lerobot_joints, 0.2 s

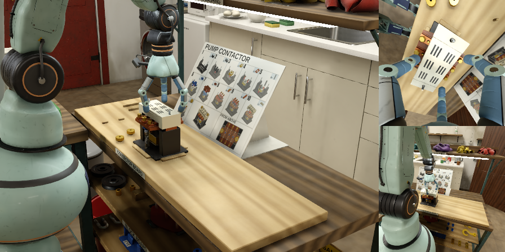R joints -4 6 130 -2 37 5, 338 24 160, 1 -1 -100, 100 2 1, 96, tips 0 -56 146, 48 28 146, -48 28 146. Torso joints 283. Base. Camera -238 -1069 589, 48 79 -37, 86 -52 0
{"j1.pos": -4.3, "j2.pos": 5.8, "j3.pos": 129.8, "j4.pos": -1.6, "j5.pos": 36.7, "j6.pos": 4.7, "grip.pos": 67, "thumb_x.pos": 0.0, "thumb_y.pos": -56.0, "thumb_z.pos": 146.5, "index_x.pos": 48.5, "index_y.pos": 28.0, "index_z.pos": 146.2, "middle_x.pos": -48.3, "middle_y.pos": 27.8, "middle_z.pos": 146.4, "t1.pos": 282.5, "forward.pos": 0.0, "left.pos": 0.0, "turn_left.pos": 0.0}

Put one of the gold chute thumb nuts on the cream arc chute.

{"j1.pos": -4.3, "j2.pos": 4.7, "j3.pos": 129.2, "j4.pos": -1.5, "j5.pos": 38.4, "j6.pos": 4.6, "grip.pos": 68, "thumb_x.pos": 0.0, "thumb_y.pos": -55.8, "thumb_z.pos": 146.5, "index_x.pos": 49.2, "index_y.pos": 28.8, "index_z.pos": 145.9, "middle_x.pos": -48.2, "middle_y.pos": 27.7, "middle_z.pos": 146.5, "t1.pos": 282.5, "forward.pos": 0.0, "left.pos": 0.0, "turn_left.pos": 0.0}
